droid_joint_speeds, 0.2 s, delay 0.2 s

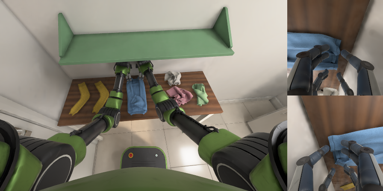R joints -22 39 65 -10 -64 -158, 720 25 848, 1 8 -100, -100 -5 -1, 29, tips 0 -23 145, 12 22 147, -12 22 146. L joints -9 31 80 -8 -70 -162, 709 123 848, 2 -8 -100, 99 12 1, 29, tips 0 24 145, 12 -22 147, -12 -22 147. Torso joints 551. Base. Camera 104 1 1541, 52 0 -85, 0 -100 0

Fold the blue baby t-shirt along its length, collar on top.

[-0.01, -0.01, -0.11, -0.02, 0.11, 0.03, 0.77, 0.000, 0.000, 0.000, 0.000, 0.000, 0.000, 0.000, 0.000, 0.000, 0.00, -0.02, -0.11, -0.01, 0.13, 0.02, 0.77, 0.000, 0.000, 0.000, 0.000, 0.000, 0.000, 0.000, 0.000, 0.000, 0.000, 0.000, 0.000, 0.00]
